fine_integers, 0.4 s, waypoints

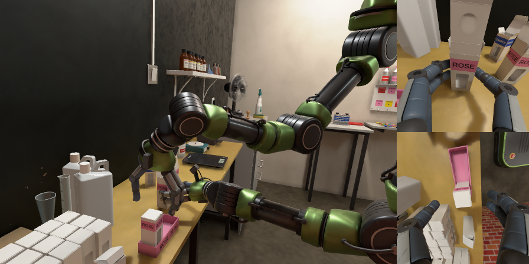R 597 210 130, 4 -1 -100, -100 6 -4, 89, tips 0 -54 146, 12 52 147, -12 52 147. L 650 23 56, 97 1 -26, 1 -100 0, 36, tips 0 27 145, 12 -26 147, -12 -26 147. Base. Camera 347 675 422, 30 -93 -21, -95 -31 5
59726,20976,12989,-21449,22709,-575,8864,0,-5351,14555,1152,5223,14652,-1152,5222,14665,64981,2327,5645,-24912,-84,-19060,3577,0,2668,14504,1151,-2612,14675,-1152,-2628,14675,0,0,0

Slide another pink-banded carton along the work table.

58697,16040,13935,-17541,25941,-398,9015,0,-5420,14547,1151,5317,14624,-1152,5311,14654,62864,4402,5115,-24871,79,-19110,2131,0,2163,14372,1151,-2192,14596,-1151,-2210,14598,3,5,1
